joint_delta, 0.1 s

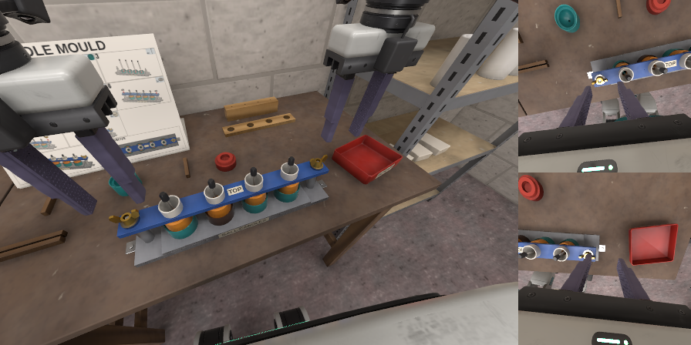R joints 117 50 -89 103 -68 106 -129, 413 -234 958, 0 0 -100, 10 -99 0, 54. L joints 120 44 -85 118 122 -101 84, 329 160 957, 0 0 -100, 10 -99 0, 54. Torso joints 203. Base. Camera 148 -15 1170, 66 -13 -74, -19 -98 0

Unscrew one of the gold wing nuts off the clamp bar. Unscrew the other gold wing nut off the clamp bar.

R500503501502499499499500 L500499500499500499500500 B500500532
